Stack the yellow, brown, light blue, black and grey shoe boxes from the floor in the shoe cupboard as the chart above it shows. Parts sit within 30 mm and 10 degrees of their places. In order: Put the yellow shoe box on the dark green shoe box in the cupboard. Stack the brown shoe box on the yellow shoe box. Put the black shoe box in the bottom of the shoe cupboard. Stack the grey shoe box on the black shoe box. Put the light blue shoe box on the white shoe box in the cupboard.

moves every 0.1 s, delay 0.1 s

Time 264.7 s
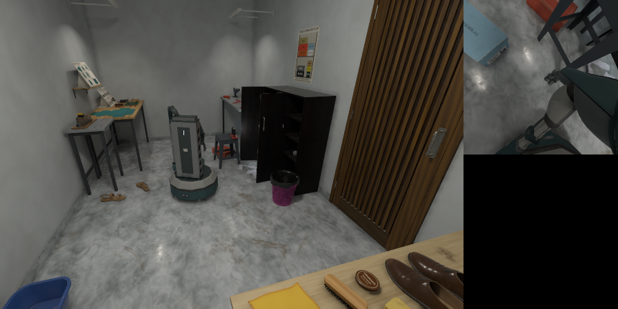C524 R391779923455585472562553558096t515473615i521619616m505619617e393662851

R484522523509517504500t500503502i500496503m500496503
R482522523509516504500t500503502
R482522523509516505500t500503501i500496502m500496502
R481522522509516506500t500504502
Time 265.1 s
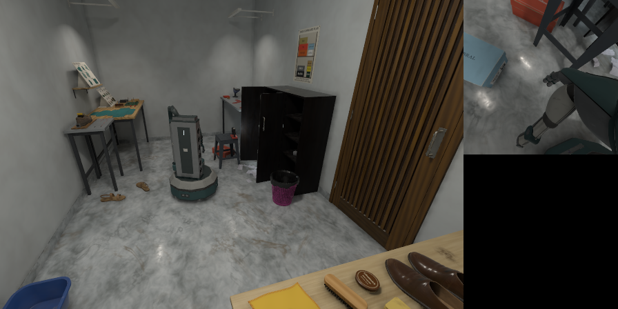C524 R384788934446584494573550548096t515477617i521614620m505615621e391666859

R480522522509515507500i500496502m500496502
R479523522509515507500t500503502
R478523521509515508500i500496502m500496502
R478523521508515509500t500505503i500497502
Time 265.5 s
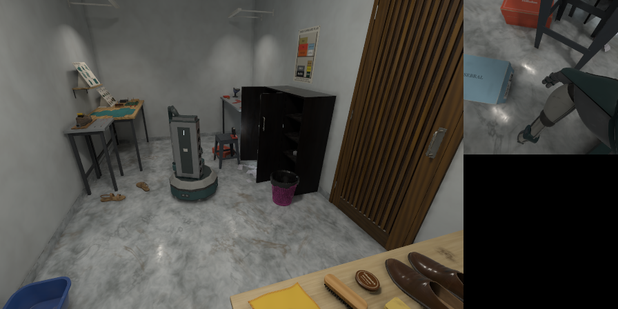C524 R375798945440578518577552537096t515481619i521610622m505611623e387673868

R477523521508514510500t500507502i500497501m500497500
R476524520508514511500t500519504i500489503m500493501
R475523520507513511500t500504502i500496502m500496501
R477521517506512511500t500498500
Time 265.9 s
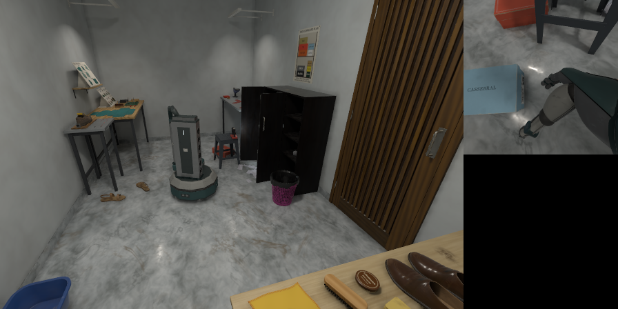C524 R365807955435565539576559526096t515491623i521604624m505606624e382682878

R480518515505510510500t500495499
R485513511504507507500
R491508506503504505500t500501501
R495504503
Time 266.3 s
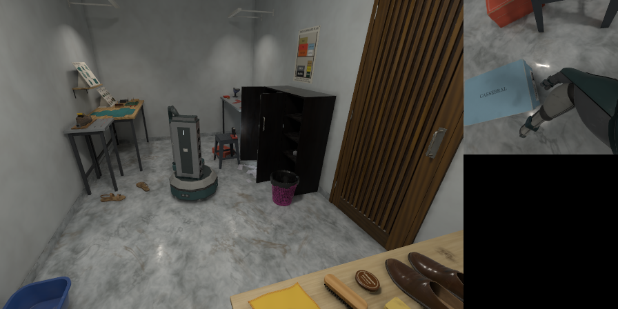C524 R356815962434553553571568520096t515489623i521603625m505604625e377691884

R498503502501501501500
hold
hold
hold
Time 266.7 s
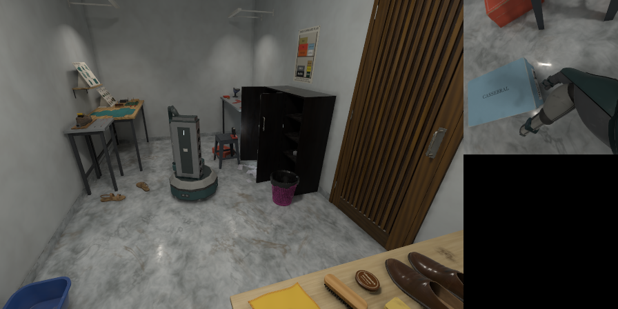C524 R355816963434550556569569520096t515491624i521603625m505604625e376693885

R501516510501501500500
R502532521502501500500
R502540523502500500500
R501538520503500500500
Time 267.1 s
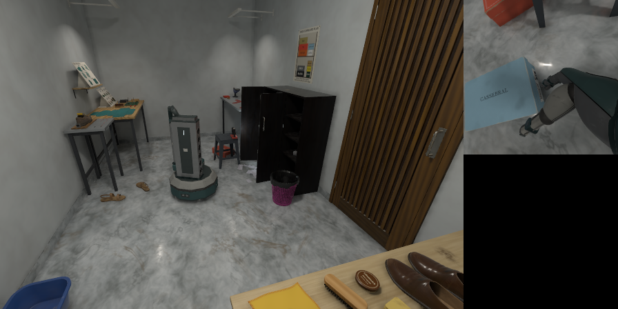C524 R355823967434550557569569520096t515490624i521603625m505604625e375700889

R498537517
R496535513
R499529506
R503522499
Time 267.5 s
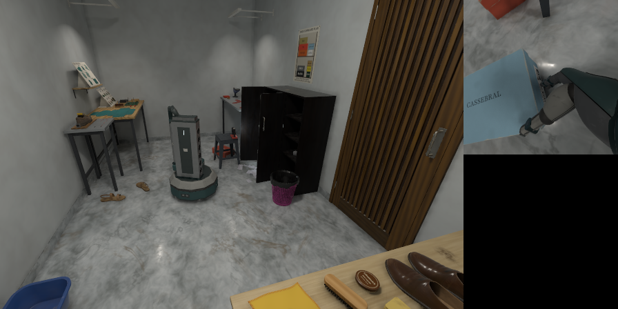C524 R354839975434548558569569522096t515490624i521603625m505604625e374717896

R505517495
R506515493
R506511494t494507502
R505508495t490512504
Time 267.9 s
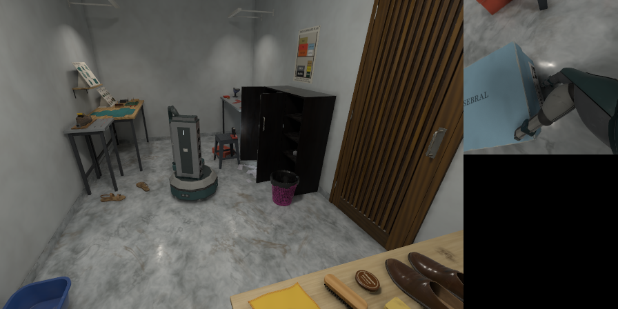C524 R354846974434547559569569522096t523482621i521603625m505604625e374723897

R503506496t488515505
R502505496t487518505
R501505495t486520506
R500505495499499499500t484520505
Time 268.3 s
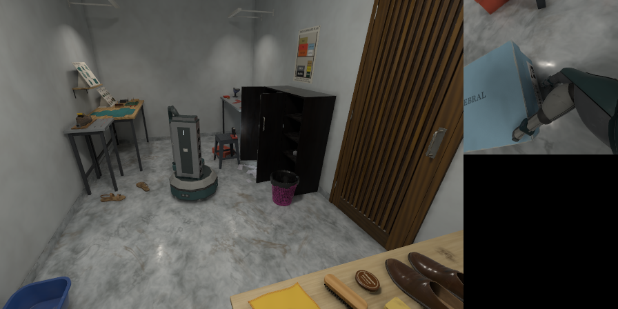C524 R354846973434547559569569522096t524481621i521603625m505604625e374723897

R500506494499499499500t482521505
R501506494t484512503m499499500
R502506495499497498500t488511503i500497501m500497500
R502506496499496497500t490510503
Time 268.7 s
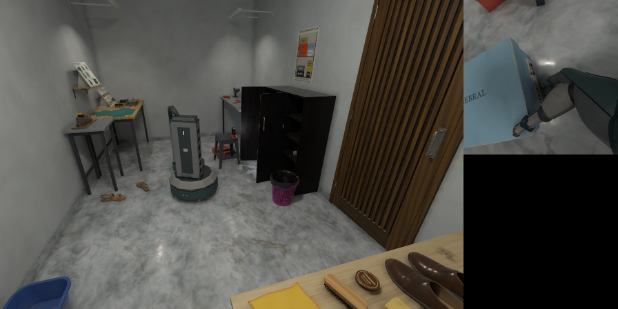C524 R352845972434546559568570521096t526485622i521603625m504604625e373722897

R502505498499495496500t490509503i500499500m500500501
R503505499499494495500t492503501i500506498m500505499
R503505501500494494500t491500499i500509496m500508498
R503504501500493494500i500511495m500508497
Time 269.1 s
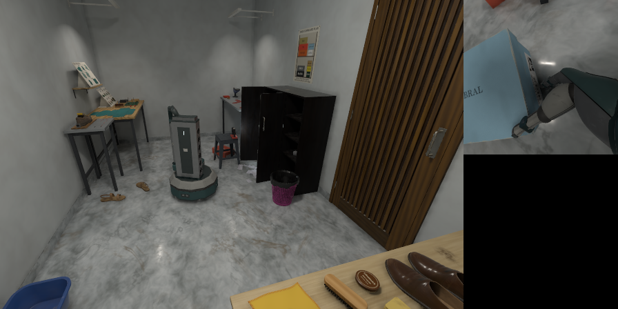C524 R350846970432548555569568524096t527483621i521600626m504603625e372722897

R501503501500493494500t487500499i500509496m500506498
R500504501500493495500t485503501i501506497m500503499
R499504501500493495500t485498497i501512494m500505497
R499504501500493495500t484502498i500505497m500501499
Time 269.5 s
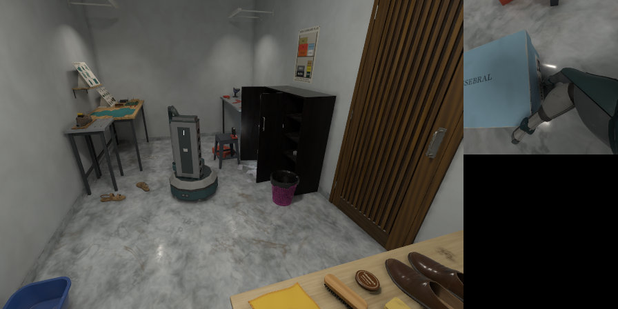C524 R348846970431553549570564531096t524478619i521607624m504612623e371722897

R498503502501492494500t487494493i500511491m500507495
R496502503502492495500t493496496i501509493m500503498
R496502505507496499500t499490493i501516486m500509494
R497501507513500503500t505497499i502506494m500501500
